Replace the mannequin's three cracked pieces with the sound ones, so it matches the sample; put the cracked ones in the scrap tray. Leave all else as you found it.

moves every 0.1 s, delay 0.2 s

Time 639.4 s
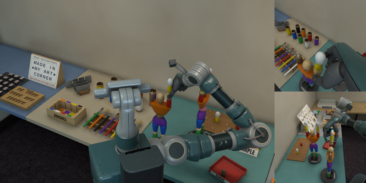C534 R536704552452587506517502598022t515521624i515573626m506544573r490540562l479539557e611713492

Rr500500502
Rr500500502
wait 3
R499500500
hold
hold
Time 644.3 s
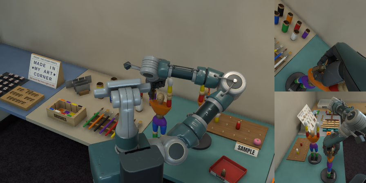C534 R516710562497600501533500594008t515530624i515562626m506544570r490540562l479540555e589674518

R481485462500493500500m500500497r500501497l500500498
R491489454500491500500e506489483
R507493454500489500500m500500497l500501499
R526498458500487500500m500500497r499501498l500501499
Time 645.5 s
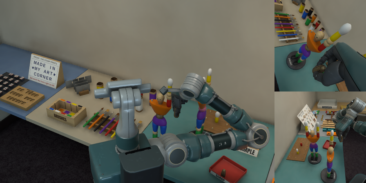C534 R543714529497600501480498598008t515531624i516561626m507545563r490543556l478542551e610715494

R546535494500486499500t501505499i501494499r500499503e488553437
R546535494501488499500i501495498m500500502e486537433
R545536495501489499500t501504499l500499501e486522433
R545536496501490499500t500503499i500497499m500500502r500499501l500499501e485515443
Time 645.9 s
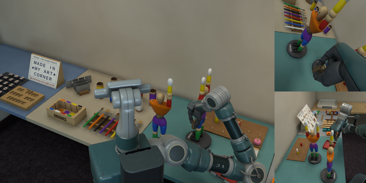C534 R562728527497600500459499591008t515530624i516561626m507544567r490542560l479541554e607744473

R545537497501491499500t500506499i500495499e483516461
R544537498501491499500t501510498i501492498m500500499r500500499l500501499e484516475
R543538499500491499500i502491497m500500497r500501498l501501498
R542538499500491499500r500501497
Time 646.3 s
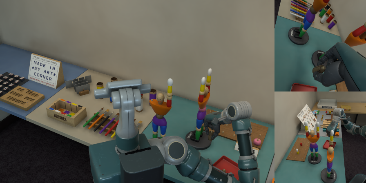C534 R581743525497600501447498585007t515530624i515561626m507544569r490541561l478540555e601752450

R541539498500491499500t501507498i501492498m500501498l500501498
R540540498500493498500t500506498i500493498l500500499
R537540499t500507498
R527535499501498499500t501506498r500500501l500500501
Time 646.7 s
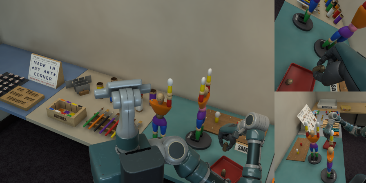C534 R599759524497600500437498578007t515531624i516561626m507545565r490542558l478541552e596757445

R515528500t501507498m500499501
R505516500t501508498i501492498m500499500
Rt501507499i501493499
Rt501505499i501495499m500500501
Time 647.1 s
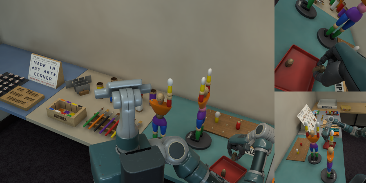C534 R609773524497600501435498576007t515531624i515561626m507544566r490542559l478541553e594759443

Rr500500501l501499501
Rt500505499m499500502
hold
R499499501t500504499i500495499r500500501l500500501
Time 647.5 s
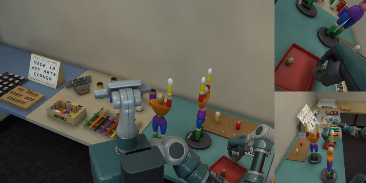C534 R609773524498600501435498576007t515530624i516561626m507544566r490542559l479540554e593760443

R499499502i500496499m500500502r500499501
Rt500503499i500497499r500499502l500500502
Rm500500503
R499499500r500500502
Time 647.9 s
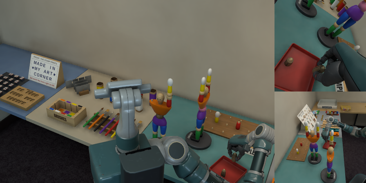C534 R609773524498600501435498576008t515530624i515561626m506544568r490541561l478540555e593760443

Rt501504499i501496499m500500502l501499501
R499504500t501506499i501494499m501500500
R499512499m500500499r500500499l500500499
R498519498m500500498
R498520498r499500498
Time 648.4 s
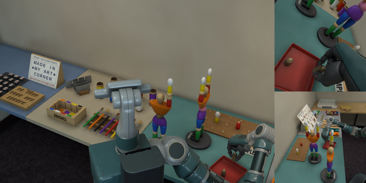C534 R609773524498600501435498576007t515530624i516561626m507544571r490541563l479539557e593760444

R498518499t500504499i500495498
R499514500i500496498
R499509500t500502500i500498500
R499504500t500501500i500500501r501500500
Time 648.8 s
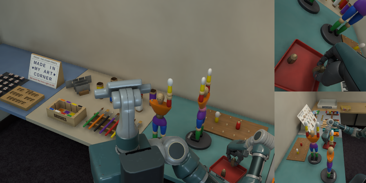C534 R609780524498600501435498576007t515530625i516561626m507544569r490541561l478540556e591762442

Rt500499500i500501500
Rt500498500i500501500
Rt500498500i500502500
Rt500497500i500503500
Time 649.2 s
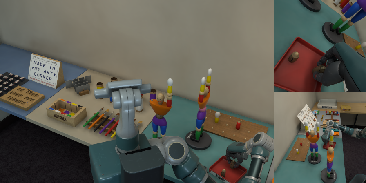C534 R609784524498600501435498576009t515529625i515562627m507544569r490541561l478540556e590763442

Rt500493500i500509499m500500502r499500502l500500502
Rl500499502
Rt500497499m500500502r500500502l501499502
Rm500500502r500500502l500500502
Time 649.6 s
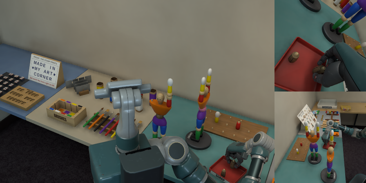C534 R609784524498600501435498576015t515525625i515566626m507544569r490541562l478540556e590763442

Rm500500502r500500502l501500502
Rm500500502r500500502
Rm500500502
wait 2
R499496500
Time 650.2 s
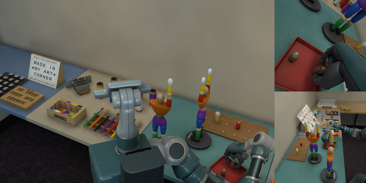C534 R609784524498600501435498576021t515522624i515572626m507543573r490541565l479539559e590763442

R499491500
R500485500
R500481501
R502478508499501500500
R505478517499503500500
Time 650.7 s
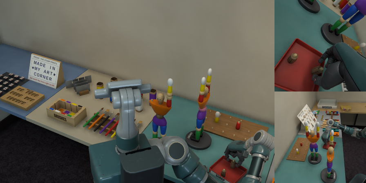C534 R609781524498600501435498576020t515522624i515572626m507543574r490541566l479539559e591762442

R510481530500506500500
R514484541500508500500
R516487548500510500500
R517489549499512500500
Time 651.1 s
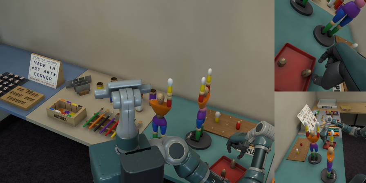C534 R612772530498600500438498579020t515522624i515572626m507543574r490541566l479539559e596758448

R517491549500513500500
R517493549500513500500e513480534
R516497550500513499500e512478533
R516500550500513499500
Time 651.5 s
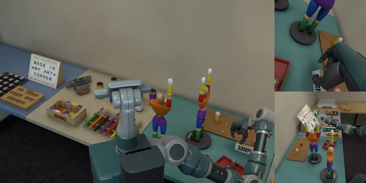C534 R618768548497600499449499586020t515522624i515572626m507543574r490541566l479539559e603752463

R516502550500513500500
R515503551501512500500
R514505550501511499500
R512506547501509499500
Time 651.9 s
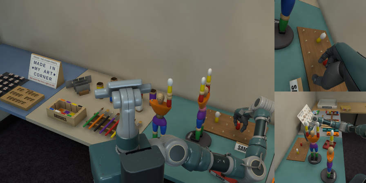C534 R625767568497600499466500594021t515522624i515572626m507543574r490541566l479539559e607742478

R509510534500506499500
R506512520501503499500e500481520
R503510507501502500500
hold
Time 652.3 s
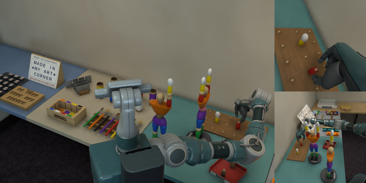C534 R631769590496600499480501598021t515522624i515572626m507543574r490541566l479539560e608731492

R499500498501500500500
R498500498
hold
hold
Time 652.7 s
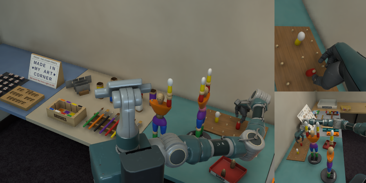C534 R632772592496600499481500598021t515522624i515572626m507543574r490541566l479539560e608728494

hold
R498499497
R498499496
hold
R499498497
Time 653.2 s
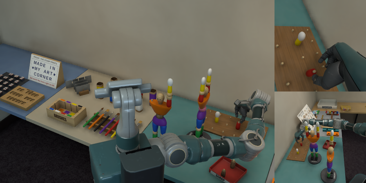C534 R632772592497600500481500598021t515522624i515572626m507543574r490541566l479539560e608729494

hold
hold
R499508497
R499516496t500501501i500497500
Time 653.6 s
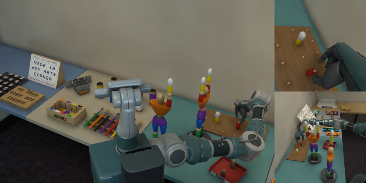C534 R632772592496600500481500598021t515522624i515572626m507543574r490541566l479539560e608729493

R499521496t500502500i500496499
R498518497t500506499i500493498m500500497r500500498l500500498
R498513498t500504500i500496500m499500500r500500501l499500500
R498507498t500508501l500500501
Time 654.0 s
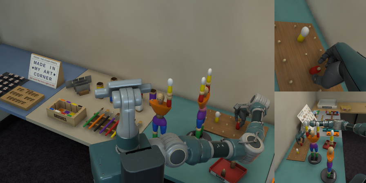C534 R632779591497600500481500598018t515524624i515569625m507543574r490541565l479539559e608731493

R499502498t500502501i500498501m500500502
Rt500504500i500496500
Rt500501500i500497500
Rt500506499i500496499m500500499r500500499l500500499
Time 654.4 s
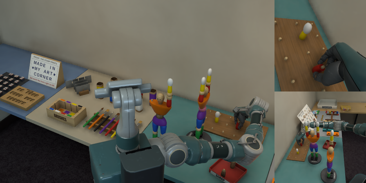C534 R632782591497600500481500598010t515530625i516565626m506543574r490541566l479539560e607733493

Rt501510497i501492497m500500497r500500497l500500497
Rl501500497
R499497498t501510497i501492498m500500497r500500497l501501497
R498495498m500500497r500500497l501501497
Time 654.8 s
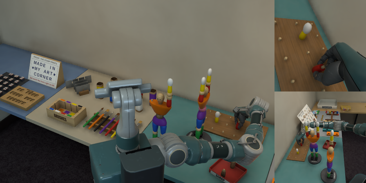C534 R632782591497600500481500598007t515531624i516563625m506543572r490541564l479539558e607733493

R498490498m500500497r500500497
R499486498m500500497r500500497l500500498
R498480499
R496473501t500509498m500500497r500501497l500500498
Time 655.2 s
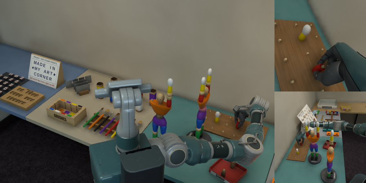C534 R632780591497600500481499598007t515532624i515563625m507544569r490541561l479540555e607733493

R491464506
R486456511500501500500m500500497r499501498l500501498e503474509
R482450515500503500500
R479450517500504500500m500501498r500501498l500501499
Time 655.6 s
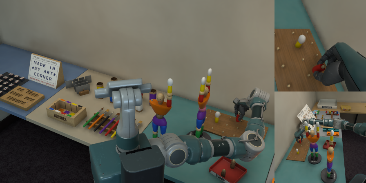C534 R630768593497600500481499598007t515532624i515563625m507544565r490541558l479540552e608729494

R477451517500504500500
R476452516500505500500
R474452514501505500500
R471453513501506500500
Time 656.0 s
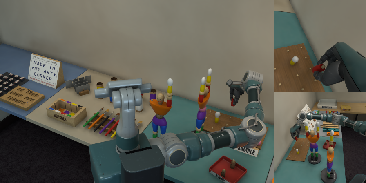C534 R622748601497600500486500599007t515532624i515564625m507545563r490542556l478541551e609715498

R468455511501506500500
R464457508501506500500
R461460503500506500500
R458463498500507500500
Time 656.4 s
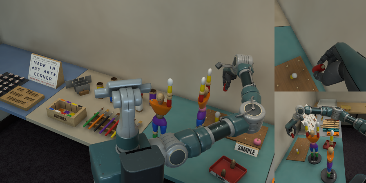C534 R610729607497600501495499600007t515532624i515564625m507545563r490542556l478541551e607699502

R454468493500507500500e496485501
R452472489501507500500
R451477485501507500500
R450481481500507500500
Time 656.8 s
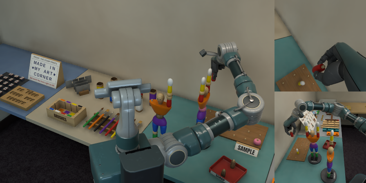C534 R595716607497600501503499600007t515532624i515564625m507545563r490542556l478541551e605690502

R449485478500507500500
R449487476500507501500
R450490475500507501500
R451492473500507500500
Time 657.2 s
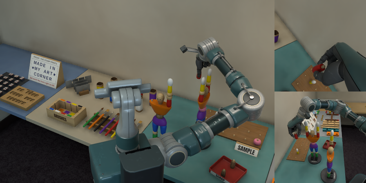C534 R574708600498600502513498599007t515532624i515564625m507545563r490542556l478541551e604684501

R451494472500506500500
R452495470500506500500
R452497469500505501500
R453498468500505501500
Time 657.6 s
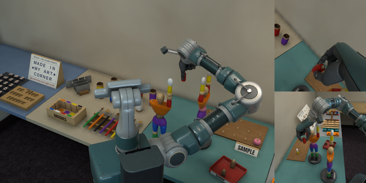C534 R552705588498600503524497597007t515532624i515564625m507545563r490542556l478541551e600675500

R454500467500505500500e484476503
R454501466500504500500
R456504466499503500500
R458506467
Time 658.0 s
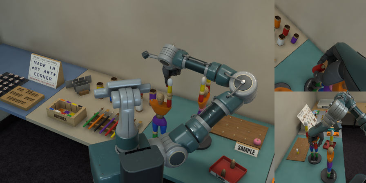C534 R535705577499600504530497595007t515532624i515564625m507545563r490542556l478541551e594664500

R467510473
R478513482500500501500
R490511491t502508498r499501500l500501500
R496505496
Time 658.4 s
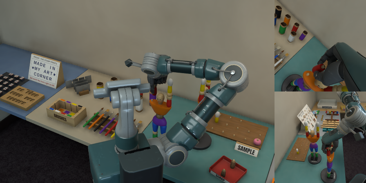C534 R517708563499600503533497594007t515532624i515564625m507545563r490542556l478541551e585654501

R499501498
hold
hold
hold
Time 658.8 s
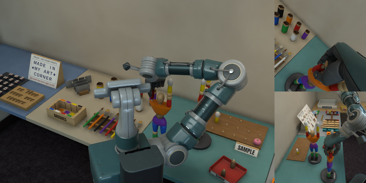C534 R516711562498600503533498594007t515532624i515563625m507545563r490543556l478542551e584653502

hold
R500499500
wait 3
R499502498501500499500
R499504498501500498500
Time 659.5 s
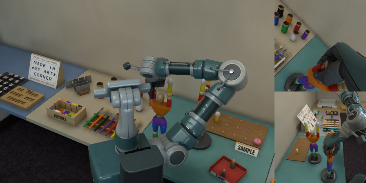C534 R516711562498600503533498594007t515532624i515563625m507545563r490543556l478542551e584653502

R499505498
R499504499500500499500
R499504499
R499504498
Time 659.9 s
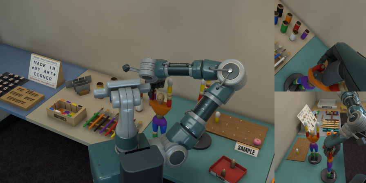C534 R516712562500600504533496594007t515532624i515563625m507545563r490543556l478542551e583653502

hold
hold
hold
R500502499
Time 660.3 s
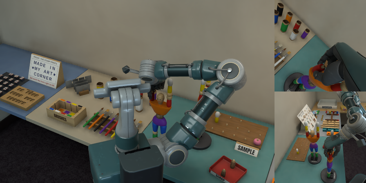C534 R516714562500600504533496594007t515532624i515563625m507545563r490543556l478542551e583653503

R500505499t500506498i501493498
Rt500502499i500498499
R499502499t500499500i500501500
Rt500499500i500502500
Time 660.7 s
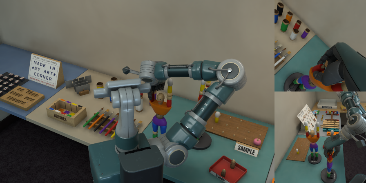C534 R516715562500600504533496594008t515532624i515563625m507545563r490543556l478542551e583653503

Rt500498500i500502500
Rt500498500i500502500
Rt500494500i500505500m500500502r500499501l500499501
Rt500493500i500505500m500499506r500500503l500500503
Rm500500506r500498506l500499504
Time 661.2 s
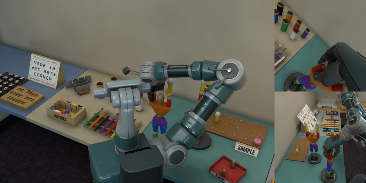C534 R516715562500600504533496594012t515529624i515566625m507545563r490543556l478542551e583653503

Rm500500506r500499503l501498506
Rm500500505r501497504l501498503
Rm499499504r500498503l500500502
Rm499500502r500499503l500500502
